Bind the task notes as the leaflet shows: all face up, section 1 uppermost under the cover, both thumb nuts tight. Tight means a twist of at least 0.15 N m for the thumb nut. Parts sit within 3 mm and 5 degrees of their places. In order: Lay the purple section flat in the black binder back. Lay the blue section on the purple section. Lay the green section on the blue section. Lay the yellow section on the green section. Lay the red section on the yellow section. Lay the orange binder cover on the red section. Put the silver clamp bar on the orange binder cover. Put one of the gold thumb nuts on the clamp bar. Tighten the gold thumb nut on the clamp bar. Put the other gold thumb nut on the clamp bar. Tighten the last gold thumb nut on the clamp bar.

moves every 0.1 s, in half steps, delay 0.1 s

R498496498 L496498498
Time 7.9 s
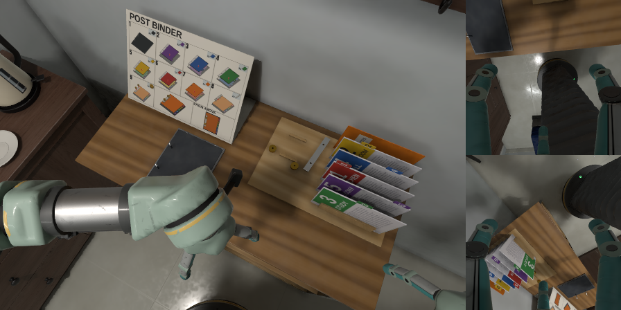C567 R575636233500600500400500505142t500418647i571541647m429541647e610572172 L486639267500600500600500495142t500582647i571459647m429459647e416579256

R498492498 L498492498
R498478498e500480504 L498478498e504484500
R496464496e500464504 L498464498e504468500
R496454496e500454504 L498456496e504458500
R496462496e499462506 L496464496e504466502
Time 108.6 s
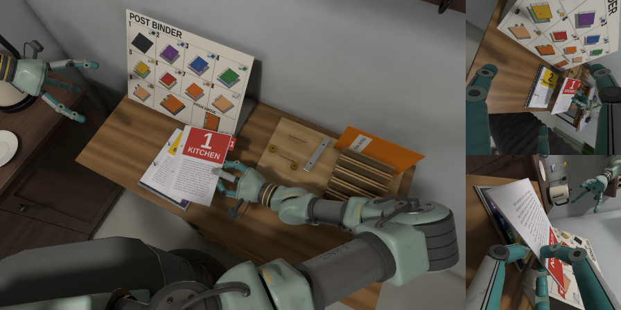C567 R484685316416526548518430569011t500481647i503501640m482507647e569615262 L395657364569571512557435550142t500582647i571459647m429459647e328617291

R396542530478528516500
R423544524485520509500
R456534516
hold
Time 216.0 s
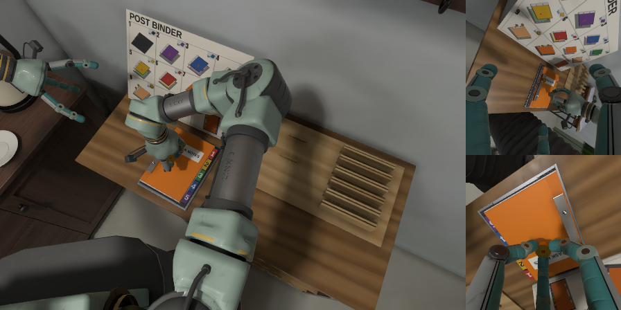C567 R449695331500600500492500600019t500482646i515509645m485508646e507601319 L394657364570571512557435550142t500582647i571459647m429459647e328617290

R428496499500398500500t500511495
R444508500500416500500i489492494m512491493
R460520500500440500500
R478520498500464500500
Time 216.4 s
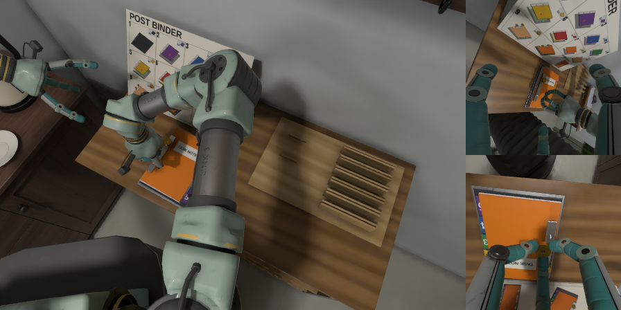C567 R436695331500600500435500576019t500483646i515509645m485508646e495599322 L394657364570571512557435550142t500582647i571459647m429459647e328617290

hold
hold
hold
R502498498
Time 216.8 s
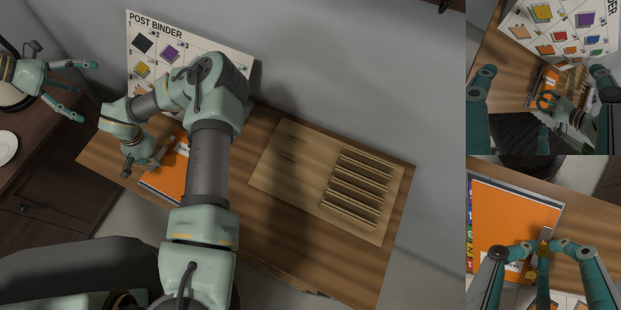C567 R433698331501600500424501565019t500483646i515509645m485508646e491600322 L394657364570571512557435550142t500582647i571459647m429459647e328617290

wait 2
R502504500
R504510500
R504512500
R504512500
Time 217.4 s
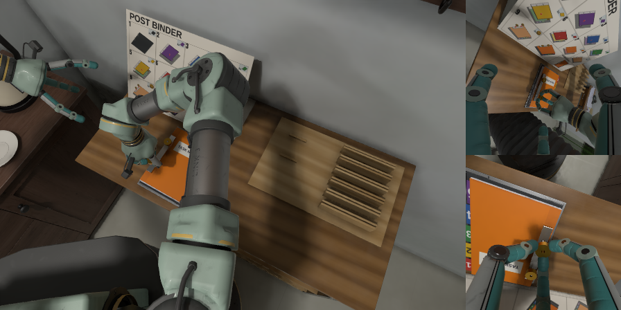C567 R433699331501600500424501565019t500483646i515509645m485508646e491601322 L394657364570571512557435550142t500582647i571459647m429459647e328617290

R502510500
R502510498500500498500
hold
hold
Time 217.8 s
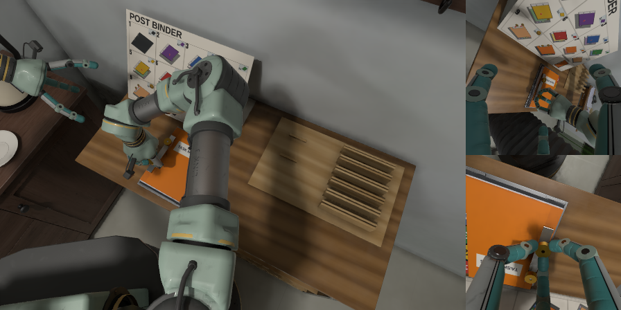C567 R433701331501600500424501565019t500483646i515509645m485508646e491602322 L394657364570571512557435550142t500582647i571459647m429459647e328617290

R502498498500500500500
hold
hold
Ri490492495m511491494
hold
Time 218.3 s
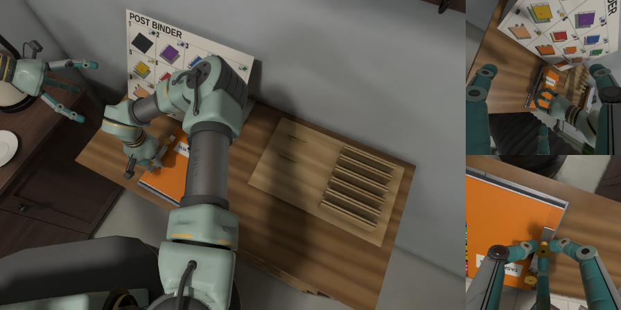C567 R433701331501600500424501565019t500483646i515509645m485508646e490603322 L394657364570571512557435550142t500582647i571459647m429459647e328617290

hold
R502498498
R504498498
hold
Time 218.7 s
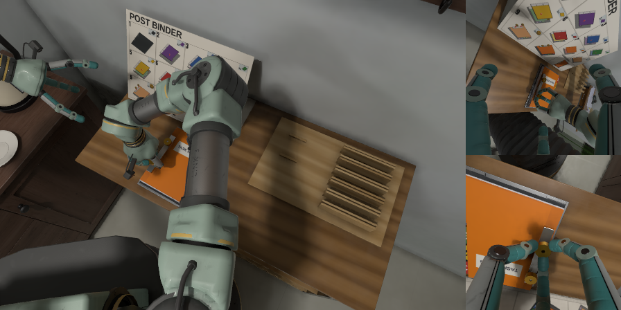C567 R433701331501600500424501565019t500482646i515509646m485508646e490603322 L394657364570571512557435550142t500582647i571459647m429459647e328617290

Rt500509497i493494496m508493496
Rt500507497i495495497m505494497
hold
Rm505495497
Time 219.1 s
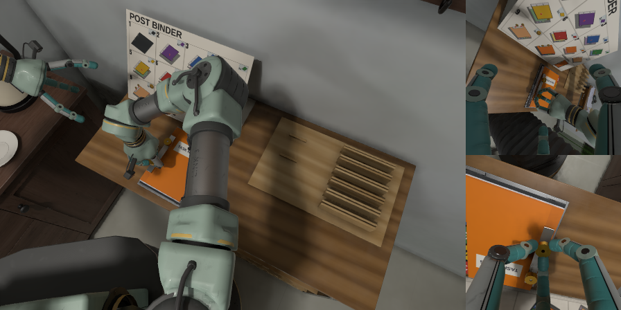C567 R433701331501600500424501565019t500482646i516509646m485508646e491603322 L394657364570571512557435550142t500582647i571459647m429459647e328617290

Ri495496497
R502500496
R502502496
R502504496m505494497
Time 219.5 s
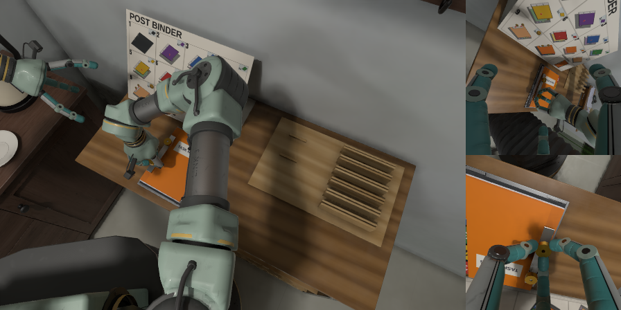C567 R433702331501600500424501565020t500482646i516509645m485508646e491603322 L394657364570571512557435550142t500582647i571459647m429459647e328617290

R502506496
R502506498i494495497
hold
Rt500509496i492494496m507492495
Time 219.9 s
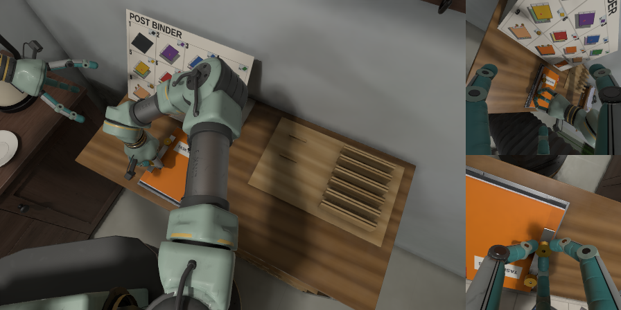C567 R433703331501600500424501565020t500483646i516509646m485508646e490604322 L394657364570571512557435550142t500582647i571459647m429459647e328617290

Rt500510496i490493495m509492495
Rt500511495i489492494m510491494
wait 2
R504498496500546500500t500510496i490493495m508492495
R504498496500590500500
R504498496502628500500t500509496i491494496m507492496
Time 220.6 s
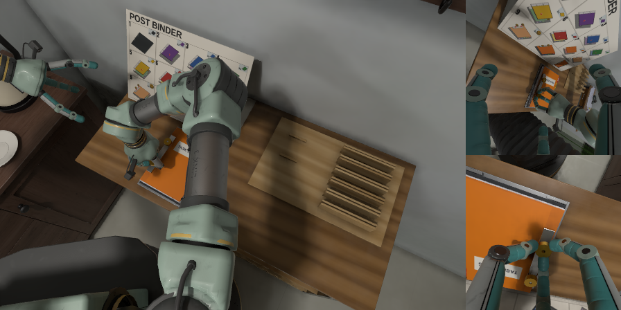C567 R433703331501600500424501566019t500483646i516509645m486508646e490604322 L394657364570571512557435550142t500582647i571459647m429459647e328617290

R502500498502644500500
R502498498502648500500t500508496i492495496m506492496
R502498498502650500500
R502498498502650500500i493496497m505493497
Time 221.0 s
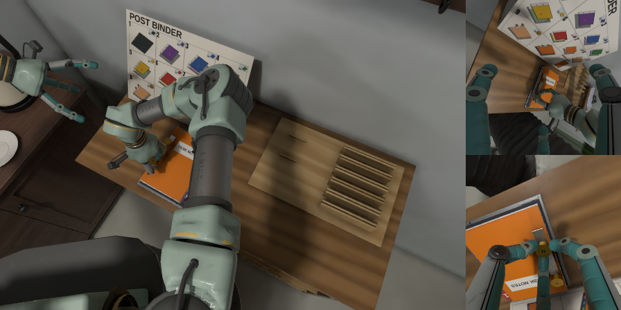C567 R433703331501600499489501599019t500482646i516509645m486508646e493608321 L394657364570571512557435550142t500582647i571459647m429459647e328617290

R502498498502650498500
R502498498502650498500t500509496i492495496m506493496
R502498498502650498500e513546489
R502498498502650500500
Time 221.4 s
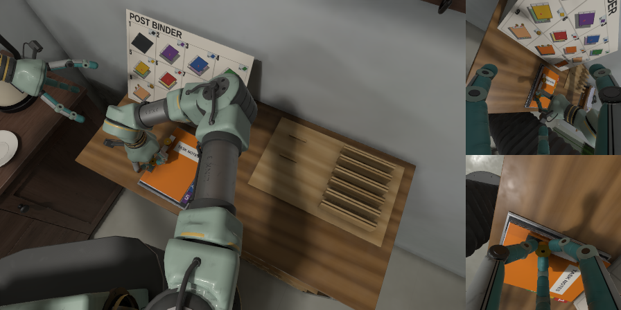C567 R433703331501600499564500577019t500482646i516509645m485508646e495613320 L394657364570571512557435550142t500582647i571459647m429459647e328617290

R502500498502650500500
R502498498502650500500
R502498500502650498500m508493496
R502498500502650498500
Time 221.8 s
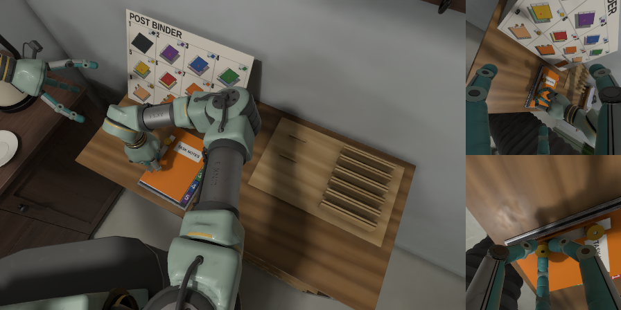C567 R433703331501600499600499506019t500482646i515509645m485508646e498620319 L394657364570571512557435550142t500582647i571459647m429459647e328617290

R502498500502652498500t500510496
R502498500502652498500m509493495
R502498500502650498500
R502498500502650498500
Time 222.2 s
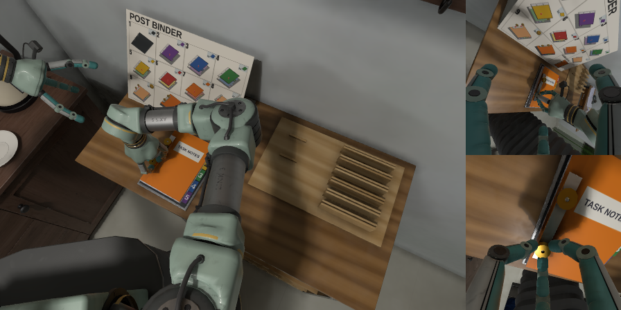C567 R433703331501600499573499432019t500482646i515509645m484508646e500626317 L394657364570571512557435550142t500582647i571459647m429459647e328617290

R504498500504650498500t500508496i495494497m508493495
R504498500504650498500
R504498500502650498500i495494497e499536486
R504498498502650500500m509492495e499522492
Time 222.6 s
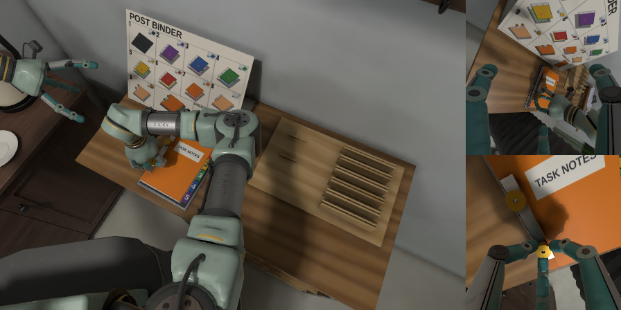C567 R433703331501600499501499400019t500483646i515509645m484508646e500633314 L394657364570571512557435550142t500582647i571459647m429459647e328617290

R504498498502650500500t500509496i493493496e496512496
R504498498502650498500m510491494e496506498
R504498498502650498500e496500500
R504498498502650498500e496498502
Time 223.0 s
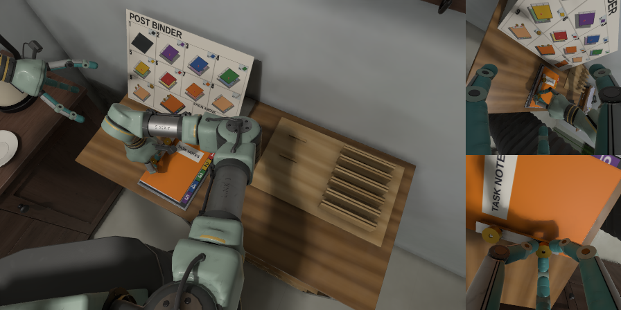C567 R433703331501600499428500430019t500483646i515510645m484509646e500636313 L394657364570571512557435550142t500582647i571459647m429459647e328617290

R504498498502650500500
R504498498502650500500
R504498498502644500500
R502498498500606500500
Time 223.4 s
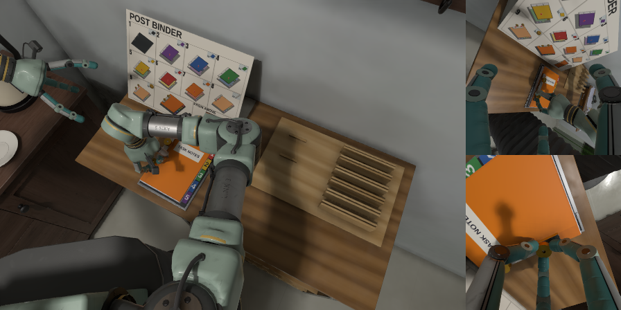C567 R433703331501600500400501494019t500483646i516509646m485509646e500637312 L394657364570571512557435550142t500582647i571459647m429459647e328617290

R502498498500562500500i491493495
hold
hold
hold
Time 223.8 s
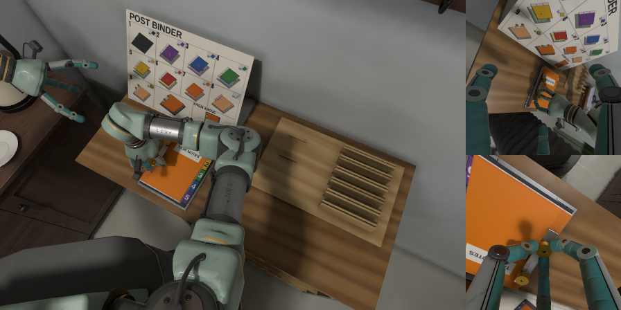C567 R433703331501600499412501547019t500483646i517509646m486509646e500641310 L394657364570571512557435550142t500582647i571459647m429459647e328617290

hold
Rt500507497i492495497m506493497
Rt500502499i497498499m502498499
Rt500499500i501500500m499500500
Rt500498500i502501500m498501500
Rt500497500i503501500m497501500
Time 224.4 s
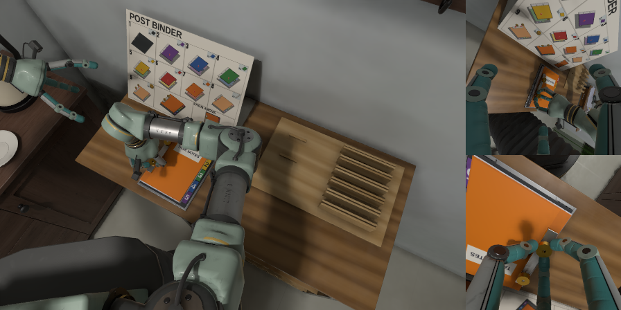C567 R433703331501600499413501549022t500482646i518510646m485510646e500641310 L394657364570571512557435550142t500582647i571459647m429459647e328617290

Rt500497500i503501500m497501500
hold
Rt500498500i501501500m498501500
Rt500498500m497501500
Rt500498500
R500496498500492500500
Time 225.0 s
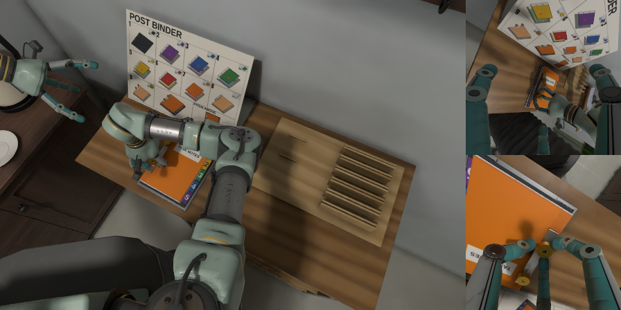C567 R434703331501600499413501549029t500478646i521511646m482511646e500641310 L394657364570571512557435550142t500582647i571459647m429459647e328617290

R500496498500454500500t500499500
R502496496500412500500
R502498496500376500500
R502496496498360500500
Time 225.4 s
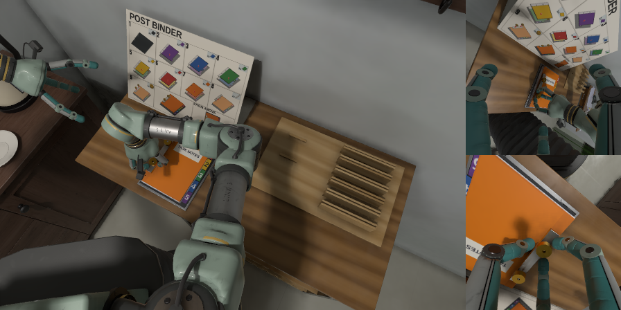C567 R433703331501600499408501539032t500476646i521512646m479512646e500640311 L394657364570571512557435550142t500582647i571459647m429459647e328617290

R502496496498352500500t500499501
R502496498498352500500
R502496498498350502500i500501500
R502496498498350502500
